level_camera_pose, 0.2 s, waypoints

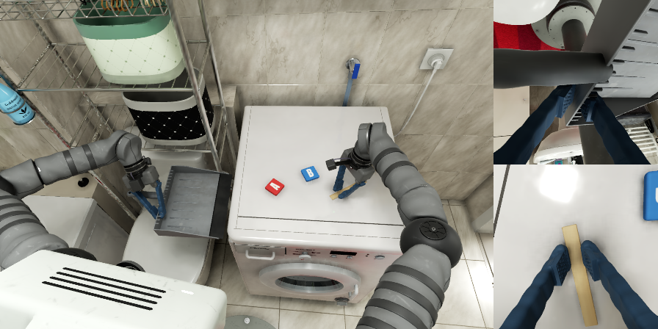R 232 907 505, -19 98 -8, -40 0 92, 14. L -366 894 441, 23 83 -50, 97 -25 4, 2. Camera 923, -7 82 57, 100 9 0
R558727376481598492460500592014 L408724360523583450597475504002

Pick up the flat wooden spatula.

R567727367481598492460500592014 L409724360524584451597474503000
